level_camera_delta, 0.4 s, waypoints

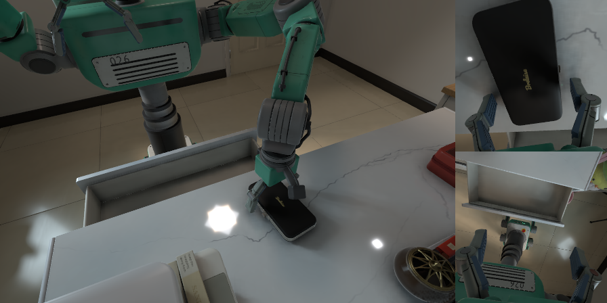R -244 147 455, 0 100 0, -93 0 -36, 116. L 81 458 327, 0 100 0, -87 0 -50, 107. Base. Camera 1220, -4 68 73, 100 5 0

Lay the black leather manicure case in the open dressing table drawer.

R500500500500500500500 L500502501500500500460 B500500500
